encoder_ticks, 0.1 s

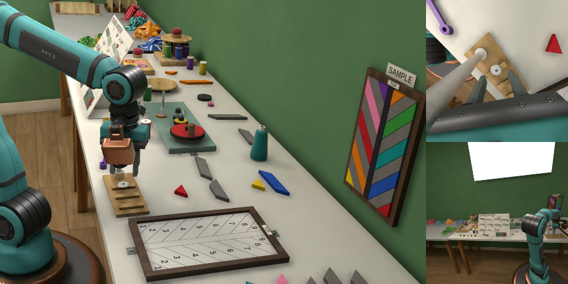R joints 59 -24 129 0 75 73, 237 -293 64, 0 0 -100, 74 -67 0, 47. Base. Camera -342 -1340 690, 58 71 -41, 79 -60 8
2720,1773,3512,2050,2904,2876,47,0,0,2048

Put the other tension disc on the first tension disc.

2720,1774,3526,2050,2890,2876,47,0,0,2048
